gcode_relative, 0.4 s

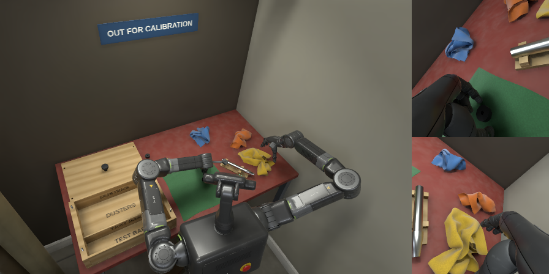R 404 -472 999, 0 0 -100, 100 0 0, 96, tips 15 -12 123, 21 106 124, 4 106 125, -13 107 122, -28 104 102. L 504 -146 869, 0 0 -100, -94 34 0, 28, tips 15 -17 124, 15 -77 126, 6 -44 74, -10 -40 66, -22 -39 59. Base. Camera -317 306 2026, 64 -34 -69, -39 -91 9

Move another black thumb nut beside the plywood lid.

T2 G91 G1 X0.0 Y0.0 Z0.0 A0.0 B0.0 C0.0 S15.1
T2 M100 (thumb) 0.0 -10.2 0.0
T2 M100 (index) 0.0 10.9 0.0
